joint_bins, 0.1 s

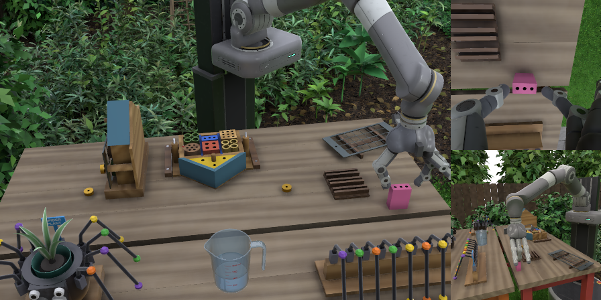R joints -1 59 -23 63 4 72 -95, 760 -117 90, 2 3 -100, 62 78 4, 61, tips 0 -44 176, 30 125 157, 0 41 178, -30 125 157. Torso joints 764. Base. Camera 1219 -1091 863, -64 53 -56, 65 76 -4

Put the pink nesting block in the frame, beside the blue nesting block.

129 128 129 130 130 124 128 86 128 129 128 128 128 128 128 126 128 128 128 128 128 128 128 128
